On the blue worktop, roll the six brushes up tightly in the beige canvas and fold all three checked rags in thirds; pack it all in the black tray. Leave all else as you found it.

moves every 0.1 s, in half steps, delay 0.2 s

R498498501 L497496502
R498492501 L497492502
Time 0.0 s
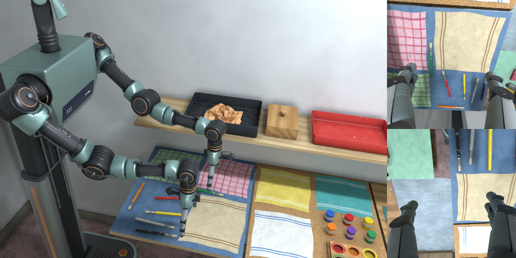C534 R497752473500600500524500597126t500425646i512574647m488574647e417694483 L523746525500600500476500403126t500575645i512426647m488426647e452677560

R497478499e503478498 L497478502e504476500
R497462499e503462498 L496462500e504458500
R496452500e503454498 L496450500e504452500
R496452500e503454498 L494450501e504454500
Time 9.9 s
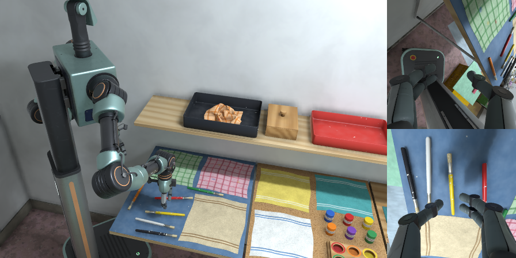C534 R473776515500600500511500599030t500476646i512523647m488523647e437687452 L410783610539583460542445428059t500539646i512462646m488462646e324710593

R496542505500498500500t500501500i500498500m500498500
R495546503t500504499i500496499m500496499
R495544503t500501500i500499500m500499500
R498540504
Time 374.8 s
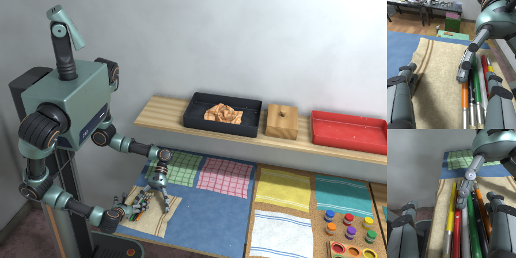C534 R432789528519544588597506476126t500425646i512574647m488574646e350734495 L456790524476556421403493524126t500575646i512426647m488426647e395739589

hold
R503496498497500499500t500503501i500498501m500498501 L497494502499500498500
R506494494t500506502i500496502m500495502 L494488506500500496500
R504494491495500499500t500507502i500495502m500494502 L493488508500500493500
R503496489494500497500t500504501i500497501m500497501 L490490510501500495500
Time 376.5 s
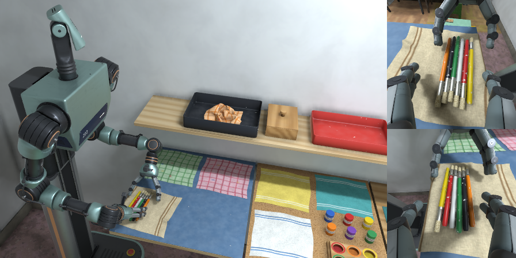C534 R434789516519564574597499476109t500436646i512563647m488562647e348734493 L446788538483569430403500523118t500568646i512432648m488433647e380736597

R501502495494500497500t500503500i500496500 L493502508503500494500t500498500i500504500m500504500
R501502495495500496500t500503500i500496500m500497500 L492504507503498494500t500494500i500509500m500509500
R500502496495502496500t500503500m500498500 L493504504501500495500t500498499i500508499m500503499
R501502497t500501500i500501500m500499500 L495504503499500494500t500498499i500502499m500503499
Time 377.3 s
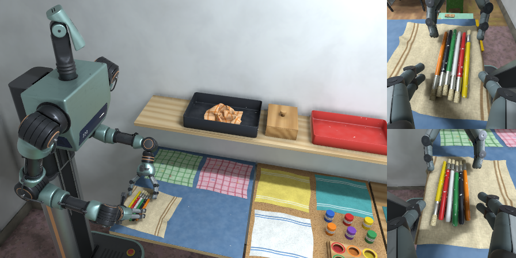C534 R435790514523568570597492476097t500442646i512557647m488556647e347733494 L444790540488572431403507524102t500561645i512442647m488442646e375734598

Rt500500499i500500499 Lt500498500i500501500m500501500
Rt500500499 Lt500497500i500503500m500503500
Lt500500499i500499500m500499500
L502500499
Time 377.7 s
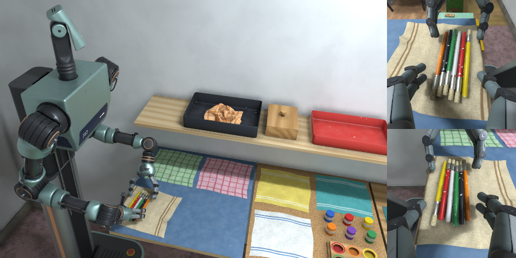C534 R435790514523568570597492476096t500443645i512556646m488556647e347733494 L444790540488572431403507524096t500558646i512445647m488445647e375734598

Rt500500501i500500501 Lt500501500i500498500m500498500
hold
hold
hold
R500504500t500502500i500499500m500499500 L498502501t500497500i500501500m500501500
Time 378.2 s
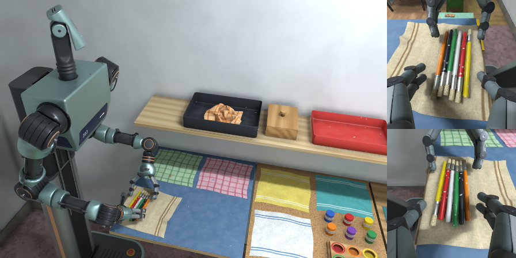C534 R435790514523568570597492476097t500443646i512557647m488556647e347733494 L445790540488572431403507524098t500559646i512443647m488443647e376734598

R500508500497500499500t500506500i500496500m500496500 L496506500t500493500i500504500m500504500
R500508500t500504500 L496508500499500498500t500499500i500500499m500501500
R498506501t500502500i500499500m500498500 L498508501t500497500i500502500m500503500
R500504500i500498500m500497500 Lt500499500i500503500m500503500
R500502500499500498500t500502500i500496500m500495500 L500502500t500497500i500506500m500505500
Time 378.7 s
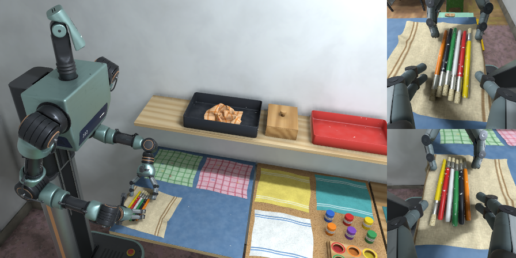C534 R435791514523569569597492476089t500447646i512553647m488553647e347733494 L444791540489572431403508524093t500555646i512445646m488445647e375734598

Lt500497500m500505500
Rt500503500i500496500m500495500 L498500501499500498500t500497500i500505500m500505500
Rt500503500i500496500 Li500504500m500505500
R498500501t500503500i500496500m500496500 Lt500498500i500505500m500505500
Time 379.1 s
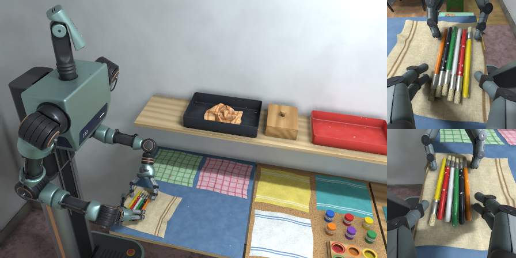C534 R435792514523569569597491476084t500448646i512550647m488549647e347733494 L444792540489571431403508524085t500552646i512450646m488450647e375734599

R498500501499500498500t500503500i500496500 Lt500497500i500504500
Rt500503500i500496500m500496500 L500500500501500497500t500496500i500505500m500504500
Rt500503500i500496500 Lt500496500
Rt500503500i500495500m500495500 Lt500495500i500504500m500505500
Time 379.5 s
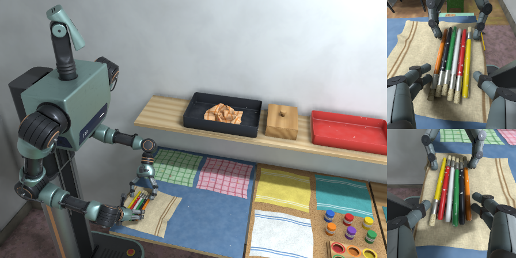C534 R435792514524569568597490476077t500451646i512546647m488545647e347733495 L444792540489571431403509524078t500550645i512455646m488455647e375734599

Rt500503500
R500500500499500498500t500503500i500495500m500495500 Lt500496500i500504500m500505500
Rt500500499i500499500m500499500 L499500498499500498500t500496500
Rt500504500i500496500m500496500 Lt500498500i500502500m500502500
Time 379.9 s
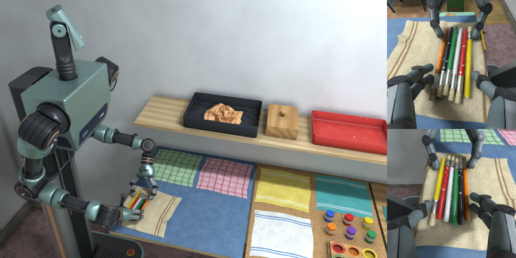C534 R435792514524569568597490476070t500454646i512541647m488542647e347733495 L444792540490572431403509524071t500547645i512459646m488458647e375734599

R500500500499500498500t500508499i500495499m500493499 Lt500494500i500504500m500505500
Rt500507500i500496500m500494500 L500500500501500497500t500491500i500506500m500507500
Rt500508499i500495499m500492499
R500498500501500497500t500508500i500494500m500492500 L500500500499500498500i500504500m500506500
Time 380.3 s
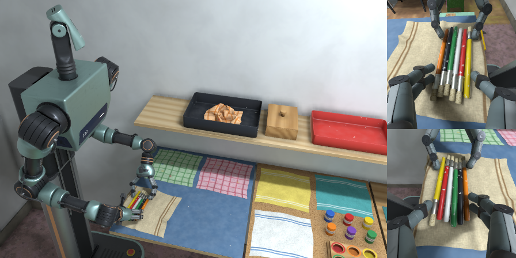C534 R435792514525569568597489476064t500457645i512537646m488540646e346733495 L444792540490571431403510524066t500545645i512462646m488460647e374734599

Rt500508499i500493499m500492499 Lt500492499i500506499m500507499
Rt500507500i500493500m500493500 L500500500499500498500t500492499i500507499m500508499
R500500500499500498500t500507499i500493499m500493499 Lt500492499i500507499m500507499
Rt500503500i500496500m500495500 L498500501501500497500t500494499i500506499m500507499
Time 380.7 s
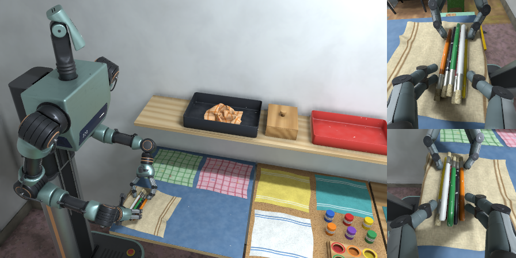C534 R435792514525569568596488476047t500466645i512530646m488531646e346732495 L444792540491571430404511524050t500536645i512468646m488468646e374733599

Rt500504500i500496500m500495500 Lt500494499i500506499m500507499
R497498499499500498500t500499501i500501501m500501501 L499498498499500498500t500497500i500503500m500505500
Rt500502500i500499500m500499500 L499498498499500498500t500496500i500503501m500505500
Rt500502501i500501501 L500498500499500498500t500499500i500500501m500502500
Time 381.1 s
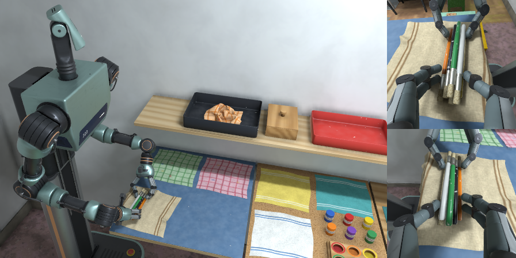C534 R435792514526569568596487476038t500471645i512525646m488526646e346732495 L444792540492572431404513524038t500529644i512476645m488473646e373733599

R500498500501500497500t500502500i500499500m500498500 L500498500499500498500t500498500i500501500m500502500
Rt500504499i500497499m500496499 Lt500501500i500499500m500501500
R500500500499500498500t500505498i500495499m500495499 L500500500499500498500t500499500i500501500
R500500500499500498500t500503499i500497499m500497499 Lt500501500i500499500
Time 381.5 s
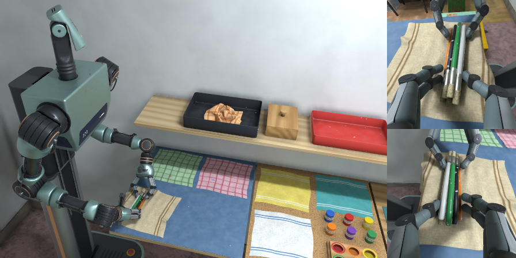C534 R435792514527569568596485477037t500472645i512525646m488526646e345732495 L444792540493571430404514524034t500528644i512477646m488476646e373733599

Rt500505499i500496499m500495499 L498498501501500497500t500498500i500501500
R498498501499500498500i500497500 Lm500502500
Rt500504500i500496500m500496500 L500498500499500498500t500494499i500505499m500505499
Rt500504500m500496500 L500500500m500506499
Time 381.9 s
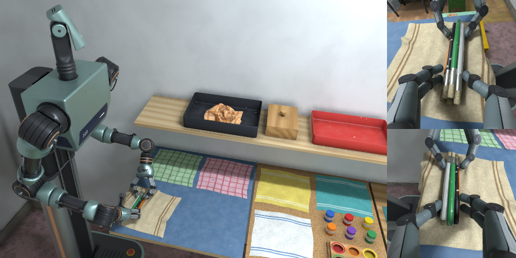C534 R435792514528569567596484477029t500476644i512521645m488522645e345732495 L444792540494571430404515524034t500528644i512477646m488476646e372733599

Ri500496500m500495500 Lt500495499i500505499m500506499
Rt500499501i500504501m500501501 Lt500495500i500504500
Rt500498501i500505501 Lm500505499
Rt500498501i500506501m500501500 Lt500495499i500503500m500506499
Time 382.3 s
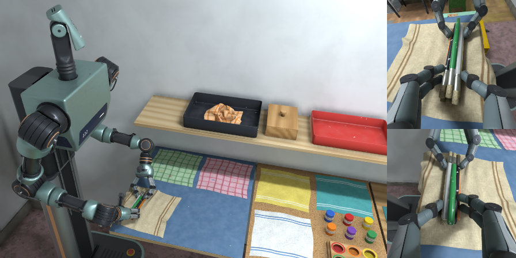C534 R435792514528569567596483477026t500477645i512519646m488522646e344732496 L444792540494571430404516524028t500525644i512481645m488479646e372733599

Lt500500501i500495501m500498501
Ri500501500 Li500494501m500497501
Ri500499500 Li500494501m500496501
Rt500501500 Li500498501
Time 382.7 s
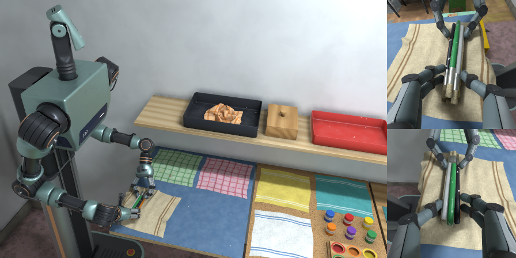C534 R435792514528569567596484477032t500475646i512525647m488524647e344732496 L444792540494571430404516524028t500524645i512480646m488478647e372733599

Lm500499500
Li500501500m500501500
hold
hold
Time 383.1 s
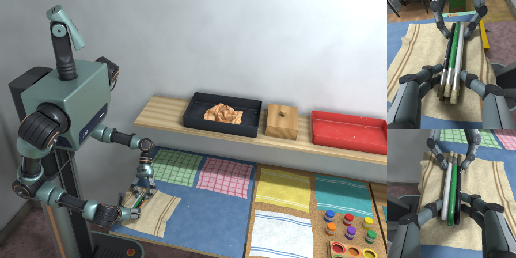C534 R435792514528569567596484477031t500475646i512524647m488524647e344732496 L444792540494571430404516524031t500524646i512476647m488476647e372733599

hold
hold
Lm500501499
hold
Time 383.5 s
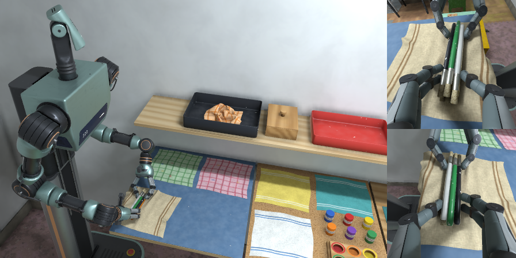C534 R435792514528569567596484477031t500475646i512524647m488524647e345732496 L444792540494571430404516524031t500524646i512476647m488476647e372733599

L497498499t500499500
Rt500501499 L496498500
L491500501m500501500
R499500498t500501500 L491500501
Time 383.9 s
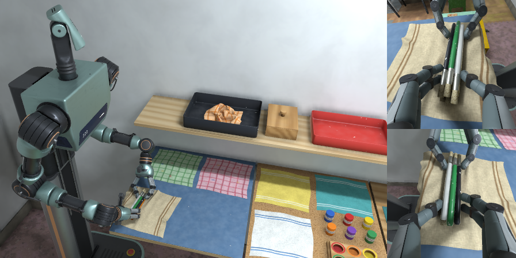C534 R435792514528569567596484477031t500475646i512524647m488524647e345732496 L444792540494571430404516524031t500524646i512476647m488477646e372732599

L489500502
L489500502
L492498502
L492498502
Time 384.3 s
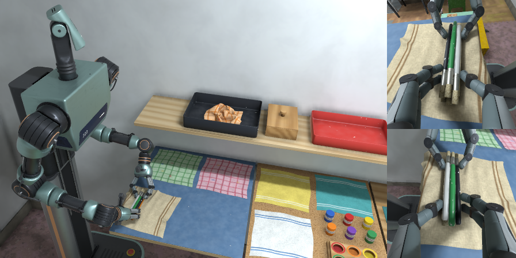C534 R435792514528569567596484477030t500476645i512524647m488524647e344732495 L442792541494571430404516524030t500524646i512476647m488477646e370732599

L492500502
L494500501
R499498498t500499500
hold
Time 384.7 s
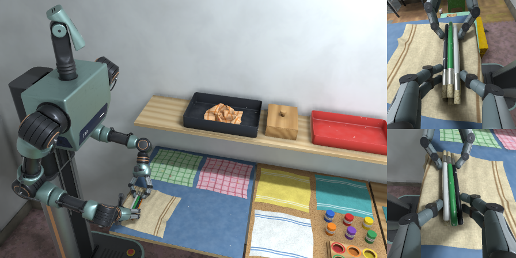C534 R435792514528569567596484477030t500476646i512524647m488524647e344732495 L440792541494571430404516524030t500524646i512476647m488477646e369731600

hold
hold
hold
R498500501
